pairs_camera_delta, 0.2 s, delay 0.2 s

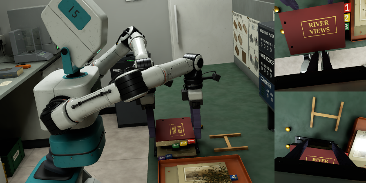R 221 142 1326, 10 95 29, -5 30 -95, 96. L 58 157 1340, 13 95 29, -5 30 -95, 14. Camera 608, -11 -95 -29

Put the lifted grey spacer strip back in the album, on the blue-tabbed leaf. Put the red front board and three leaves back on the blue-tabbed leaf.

R: position x=-7 y=+16 z=+7 rotation rx=+0.1 ry=-1.0 rz=+1.8 | L: position x=+13 y=+11 z=+3 rotation rx=-0.5 ry=+0.2 rz=-2.5 grip=-1
